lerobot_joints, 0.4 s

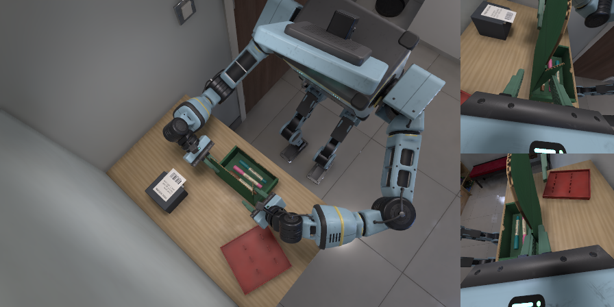R joints 75 18 -18 81 84 -99 122, 576 -110 945, -6 82 -57, 100 8 0, 7. L joints 101 36 -74 83 -59 59 -58, 575 58 944, -3 -82 -58, -100 3 1, 52. Torso joints 395. Base. Camera 728 247 2040, -19 -31 -93, -68 73 -10
{"right_j1.pos": 74.7, "right_j2.pos": 17.5, "right_j3.pos": -18.1, "right_j4.pos": 80.6, "right_j5.pos": 83.6, "right_j6.pos": -98.6, "right_j7.pos": 122.2, "right_grip.pos": 6, "left_j1.pos": 101.0, "left_j2.pos": 35.7, "left_j3.pos": -74.4, "left_j4.pos": 82.7, "left_j5.pos": -59.5, "left_j6.pos": 59.3, "left_j7.pos": -58.5, "left_grip.pos": 47, "t1.pos": 395.0, "forward.pos": 0.0, "left.pos": 0.0, "turn_left.pos": 0.0}

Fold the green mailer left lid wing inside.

{"right_j1.pos": 74.7, "right_j2.pos": 17.4, "right_j3.pos": -18.1, "right_j4.pos": 80.8, "right_j5.pos": 83.7, "right_j6.pos": -98.6, "right_j7.pos": 122.3, "right_grip.pos": 0, "left_j1.pos": 101.8, "left_j2.pos": 33.3, "left_j3.pos": -75.2, "left_j4.pos": 81.2, "left_j5.pos": -59.2, "left_j6.pos": 59.2, "left_j7.pos": -58.6, "left_grip.pos": 47, "t1.pos": 394.4, "forward.pos": -0.1, "left.pos": 0.0, "turn_left.pos": 0.0}
